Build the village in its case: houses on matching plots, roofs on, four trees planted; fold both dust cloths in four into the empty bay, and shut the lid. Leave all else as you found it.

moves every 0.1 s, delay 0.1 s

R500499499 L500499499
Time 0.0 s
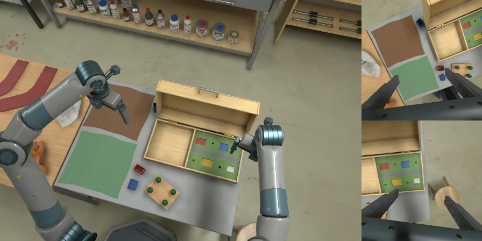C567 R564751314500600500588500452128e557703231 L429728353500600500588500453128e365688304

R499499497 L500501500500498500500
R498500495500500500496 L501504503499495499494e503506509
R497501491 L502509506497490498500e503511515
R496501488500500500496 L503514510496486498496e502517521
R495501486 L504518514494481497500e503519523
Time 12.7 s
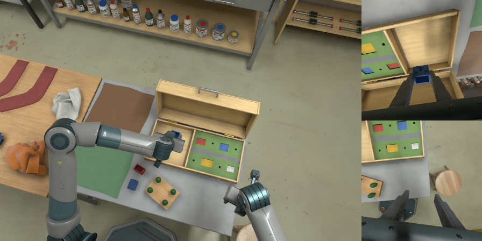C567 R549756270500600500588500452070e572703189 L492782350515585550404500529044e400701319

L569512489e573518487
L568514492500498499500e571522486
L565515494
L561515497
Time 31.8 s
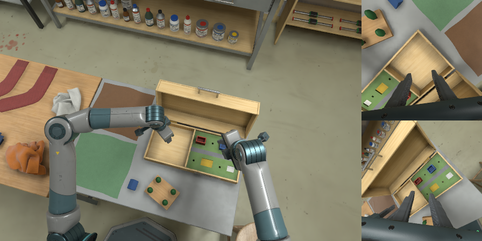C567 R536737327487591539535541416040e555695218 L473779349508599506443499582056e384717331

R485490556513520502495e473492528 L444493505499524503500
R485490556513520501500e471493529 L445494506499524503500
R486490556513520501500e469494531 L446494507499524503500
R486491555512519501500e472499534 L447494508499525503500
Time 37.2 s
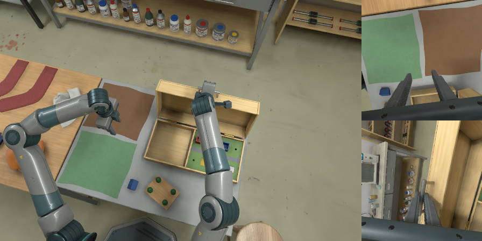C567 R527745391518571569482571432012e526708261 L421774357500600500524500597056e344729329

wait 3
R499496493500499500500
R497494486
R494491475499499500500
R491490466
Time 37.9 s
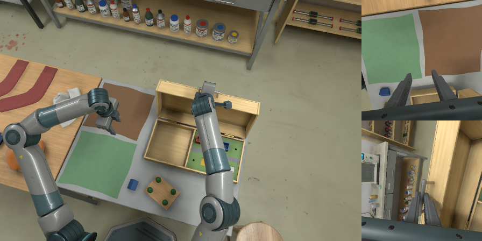C567 R527745391517571569482571432012e527707260 L421774358500600500524500597056e344729329

R489489458
R488491454498500500500
R488493451
R488495449497499500500e507473462
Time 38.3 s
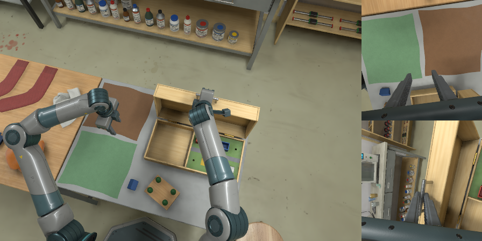C567 R524742380517571568482570431012e530699250 L421774357500600500524500597056e344729329

R488499449e507475462
R488502449e511481464
R488505449498500499500e516488467
R488508449498500499500e516490469
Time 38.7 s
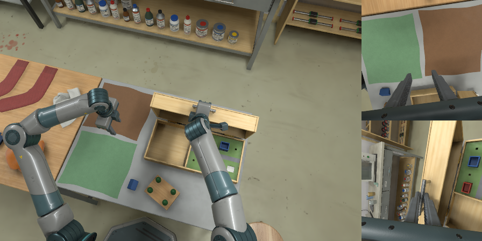C567 R520741363516572567482569430012e534689235 L421774357501600500524500597056e344729329

R488511451497500500500e516492471
R489514452e519497475
R490516455497499500507e518499477
R491518458
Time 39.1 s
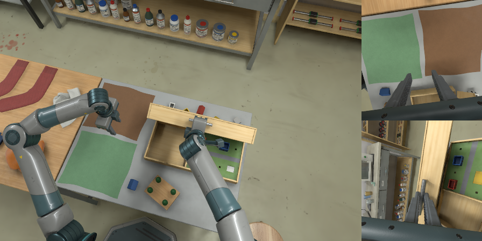C567 R517744350517573566482568429012e538687227 L421774357501600500524500597056e344729329

R492517463
R493516468498500499500e511501487
R495514475e512505494
R497511481e513507498
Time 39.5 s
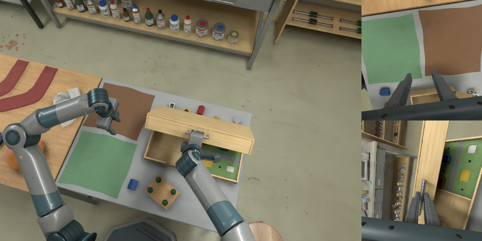C567 R514750338516574565482567428012e543687219 L421774357500600500524500597056e344729329

hold
R500503493499499500500
hold
hold
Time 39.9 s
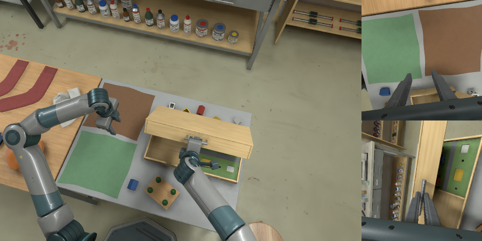C567 R513752334516575564482566428012e546688219 L421774357500600500524500597056e344729329

hold
R500503494499500499500
R499507489
R497513482
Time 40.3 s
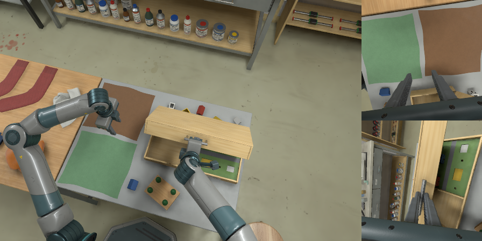C567 R512753333516575564482566427012e546688218 L421774357500600500524500597056e344729329

R496517478498500500500
R495522474
R495526472e508504496
R494529471498500499500e513509499
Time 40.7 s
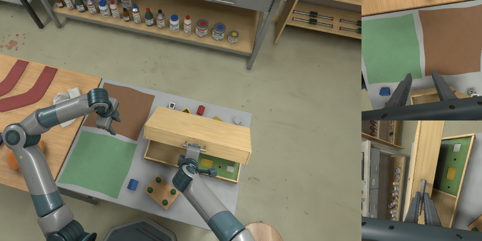C567 R511759326516576563481565426012e547688216 L421774357500600500524500597056e344729329

R495532472498500500500e513510501
R495533473
R495534474
R496534477
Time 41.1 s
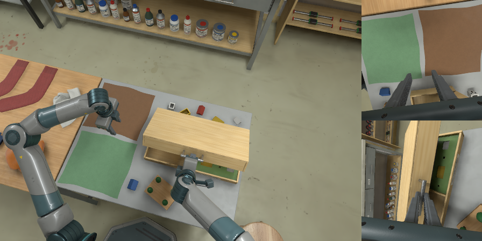C567 R509769318515577562481564426012e551690215 L421774357500600500524500597056e344729329

R496533479498500499500
R497530482
R498526485
R499521489e500503508
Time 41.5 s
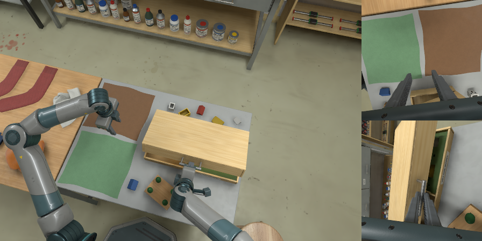C567 R507779313516577561481563425011e552692217 L421774357500600500524500597056e344729329

R499516491499500500500e500503507
R500510494e499501505
hold
hold
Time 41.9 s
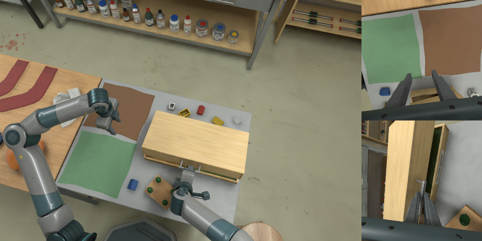C567 R507783311515578561481563425012e552692218 L421774357500600500524500597056e344729329

hold
hold
R501500498499500499514
hold
hold
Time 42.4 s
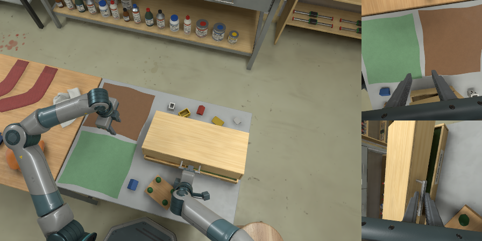C567 R507784311516578561481563424026e552692218 L421774357500600500524500597056e344729329

hold
hold
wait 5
R500500500501499501500
R499502499
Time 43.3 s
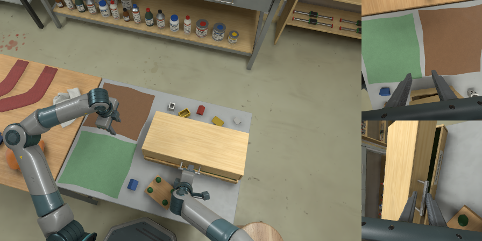C567 R507784311516578560481562424026e552692218 L421774357500600500524500597056e344729329

R499505498
R499508497
R499510496
R499512495
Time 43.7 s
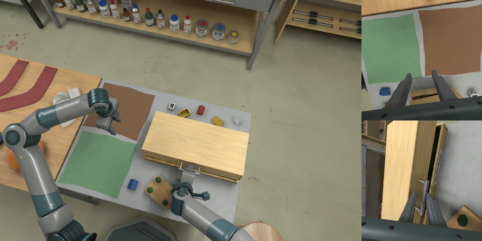C567 R507785310515578561481562424026e553693219 L421774357500600500524500597056e344729329

R499512495
R499513495
R499513496
R499513496e500505509
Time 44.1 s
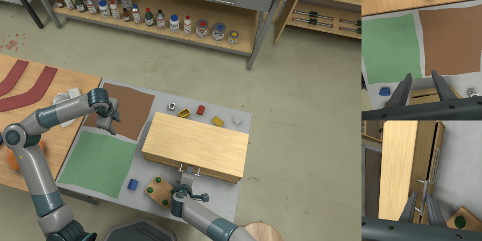C567 R507789310515578561481563424026e553694221 L421774357500600500524500597056e344729329

R499512496
R499511496
R499510497
R499509497
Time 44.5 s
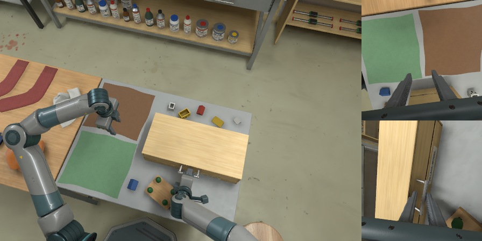C567 R506793309515578561481562424026e553696224 L421774357500600500524500597056e344729329

R499507498
R499505498499500501500
R500503498
hold
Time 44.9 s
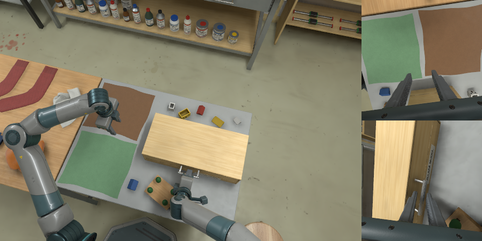C567 R506796308515578560481562424026e554697225 L421774357500600500524500597056e344729329

R500500499500500500500
hold
R500499499
hold
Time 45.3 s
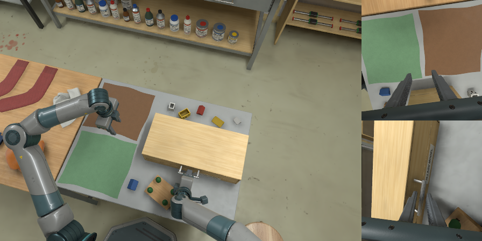C567 R506796308514579560481562424026e554697225 L421774357500600500524500597056e344729329

hold
R500496496
R499492493
R498487490
R498483488e496489485
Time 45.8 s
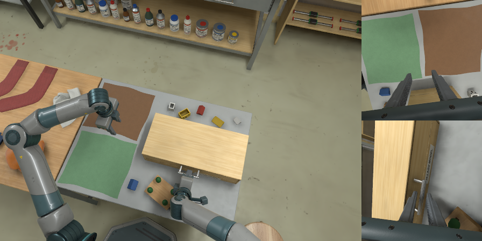C567 R506795307514579560481562424026e554696224 L421774357500600500524500597056e344729329

R498481489
R498482491
R498484493
R499488495
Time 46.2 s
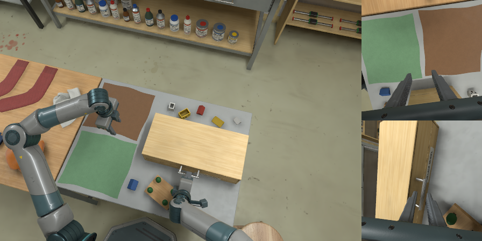C567 R505789304515578560481562424026e553693219 L421774357500600500524500597056e344729329

R500491496
hold
hold
R500499499
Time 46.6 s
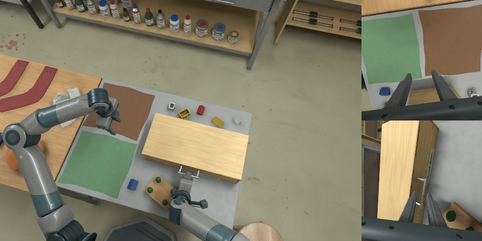C567 R505787304515579560481562424026e553692217 L421774357500600500524500597056e344729329

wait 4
R500497499 L501496499
R500493499e499494501 L501493499e502492500
R500488499e499489501 L500487499e502487500
R500482498e500483502 L500482499e502481500
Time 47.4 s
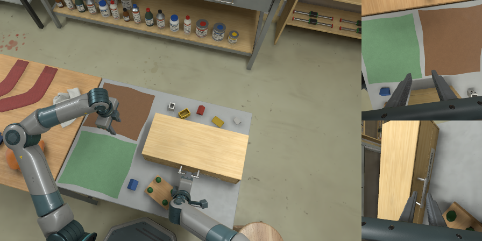C567 R505786304515579560481562424026e552690217 L421773357500600500524500597056e344727329

R500477498e500478502 L500477498e502477501
R500472498e501474501 L500472499e502473501
R501467499e501471500 L500467499e503470501
R501463499e501469498 L500462499e504467500
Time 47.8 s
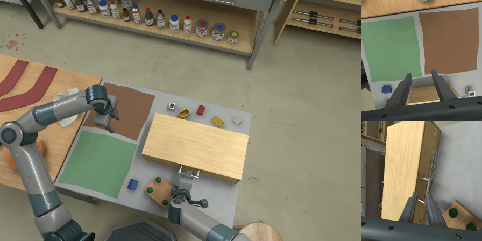C567 R505779304515579560481562424026e552683216 L421766357500600500524500597056e344720329

R501464499e500469499 L501464498e503468501
R500465499e500469499 L501465498e503468501
R500468499e500470501 L500467498e503469501
R500468499e500471501 L500468499e503470501
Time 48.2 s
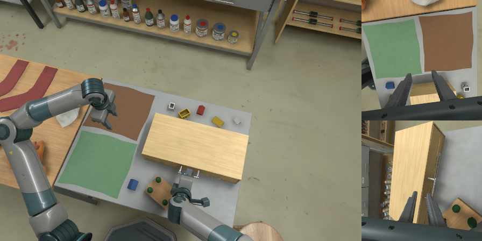C567 R505769304515579560481562424026e552673216 L421756357500600500524500597056e344710329

R500470499e501472502 L500470499e502471501
R500469499e501472502 L500470499e502471501
R500471498e501472502 L500470499e502471501
R500469498e501472501 L500469499e502470501
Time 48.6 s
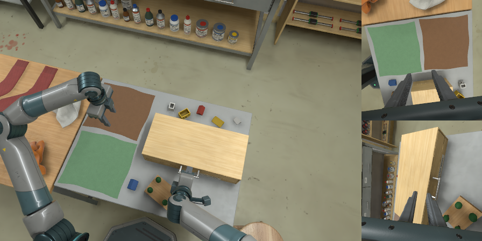C567 R505761304515579560481562424026e552666216 L421747357500600500524500597056e344703329

R500470498e501472502 L500469498e502471501
R500469499e501471501 L501468498e503470501
R501470499e501472502 L501469498e503471501
R501471499e500472502 L501471498e502471501
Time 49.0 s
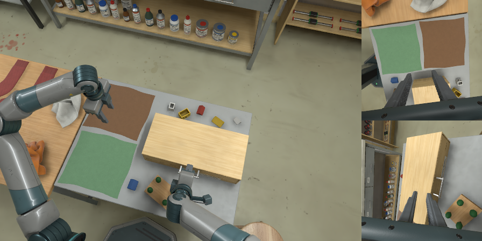C567 R505751304515579560481562424026e552657215 L421738357500600500524500597056e344694329

R501470499e501472501 L500470499e502471501
R500470498e501472502 L500471499e502471501
R500469498e501471502 L500469499e502471501
R500469498e501471502 L500469498e502470501
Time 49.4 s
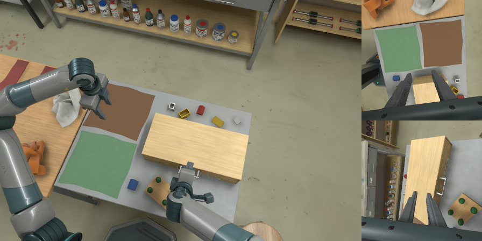C567 R505741304515579560481562424026e552646215 L421728358500600500524500597056e344683329

R500469499e500471502 L500469498e502470501
R500470499e500472502 L500469498e502471501
R500471499e500472502 L500470498e503471501
R500472498e501473502 L500471498e503472501
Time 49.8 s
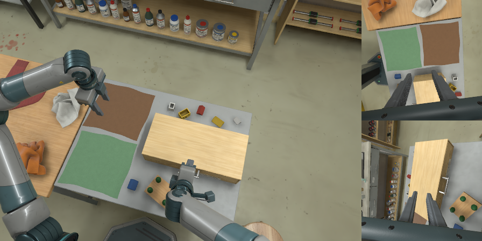C567 R505732304515579560481562424026e552637216 L421719357500600500524500597056e344674329

R501471498e501473502 L501471498e503472501
R501470498e501473502 L501470498e503471501
R501470499e501472502 L501470499e503471502
R500470499e501472503 L500469499e503471501
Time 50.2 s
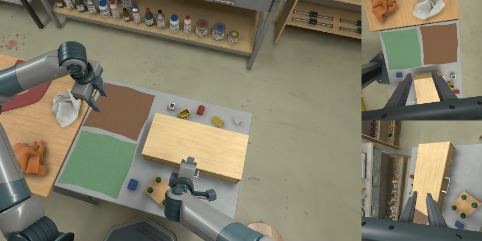C567 R505725304515579560481562424026e552630215 L421712357500600500524500597056e344667329

R500472499e501472503 L500471499e502472502
R500474498e501473505 L500474498e501473502
R500479498e501477506 L500479498e501476502
R500485498e501483505 L500484498e501482502
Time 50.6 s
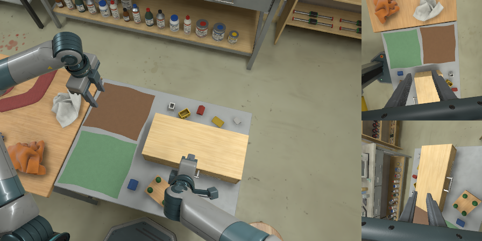C567 R505715304515579560481562424026e552619216 L421702358500600500524500597056e344656329

R500491498
hold
hold
hold
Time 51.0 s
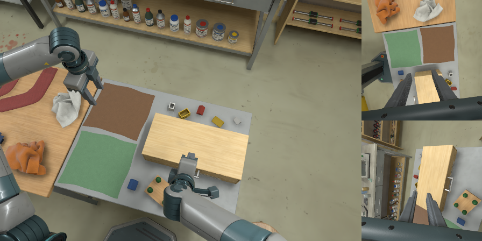C567 R505713304515579560481562424026e552617217 L421699358500600500524500597056e344654329

hold
B505501506
B516502518
B529504532
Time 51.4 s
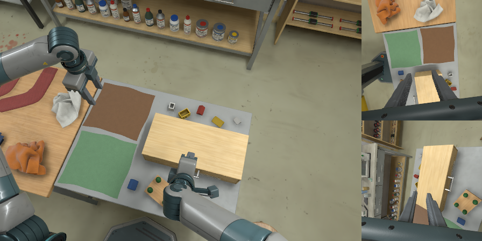C567 R503712306513578561483562424026e553617222 L418698358500600500522499598056e342654329

B540506543
B546508550
B548508552
B544507549
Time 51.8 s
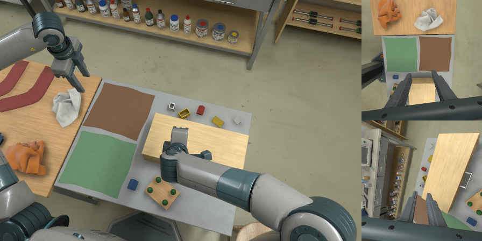C567 R494713335505579561493561421026e554617255 L403700375500600500509500600056e331654334

R498496494 B536506541
B525504529
B512502514
hold
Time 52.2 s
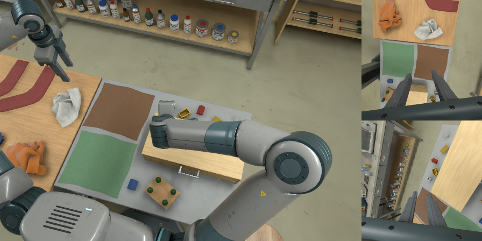C567 R484712350500579562500562421026e552616274 L390700382501600500500500600056e323654335

hold
hold
hold
hold
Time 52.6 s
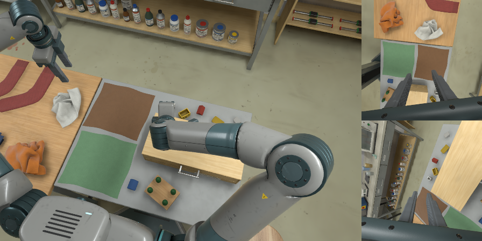C567 R485712348500578562500562422026e552616276 L391699380500600500500500600056e322654335

hold
hold
hold
R508504500498499500503 L509505499
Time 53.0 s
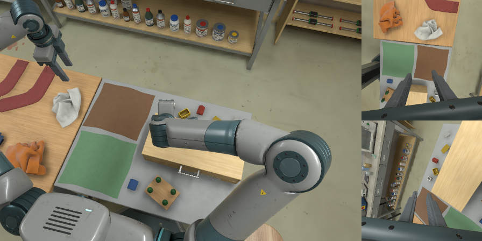C567 R485712349500579562500562421026e552617276 L391699382500600500500500600056e322654335

R517511505496497499504 L517513502500501500500
R528520511493495499500 L528523506500502500500
R538526515491494498503 L538530509500503500497
R546531518489493498500e545545509 L546537510500504500500
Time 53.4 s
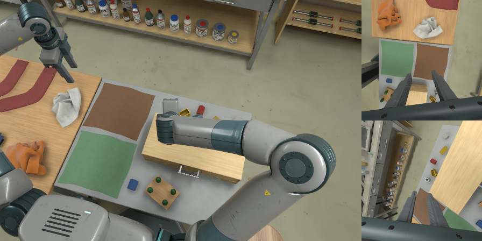C567 R491717352498582557504557418033e558622277 L397705383500600500502500600054e327655339

R551535519488492497503e549553510 L552541510500504500500
R554537519487491497500 L554544511500505500500
R556538520486491497503e539553509 L556545511501505500500
R557539520486490497500 L556546512501505500500e546513527
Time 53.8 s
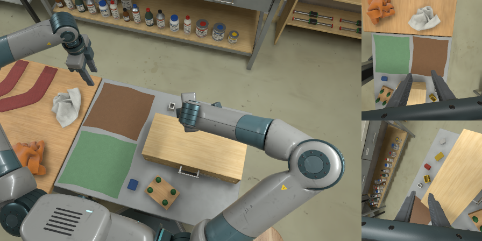C567 R507728359496589545513545412039e572637279 L413718387500600499506501600053e338658347

R556539520486490497503 L556547511501504499500
R556539520486490496500e522546513 L555547512501504499500
R556538521486491496503e518549517 L555547512500504499497
R556538521486491496500e513546519 L555547512500505499500
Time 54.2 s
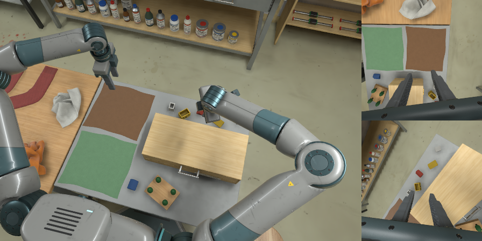C567 R522739365496595532522532408045e578647281 L428731391500600500510500599053e349661353

R556538521487491496503e506540521 L556547512501505500500
R556538520487490497500e500535523 L555547512501505500500
R555539520487490497500 L555547511501504500500
R553541519488490497500 L554547511501504499500
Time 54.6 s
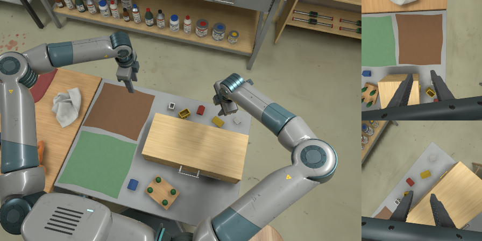C567 R539751372496598517533517407048e582660287 L445746395499600500515501599050e366668360

R551544518489490496504 L553549511501504499500
R547548517491490496500 L550552510
R544552515492491497500 L548554509501503499500
R539556513495491498500 L545556507
